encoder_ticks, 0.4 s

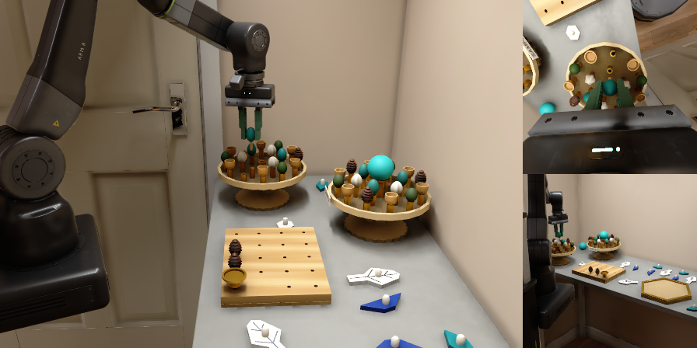R joints -22 35 82 0 63 -32, 555 125 198, 0 -1 -100, -81 59 0, 24. Torso joints 469. Base. Camera 149 -915 559, 35 85 -39, 92 -39 -1
1802,2447,2981,2044,2764,1679,24,469,0,0,2048

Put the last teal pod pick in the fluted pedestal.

1801,2452,2978,2046,2759,1679,20,469,0,0,2048
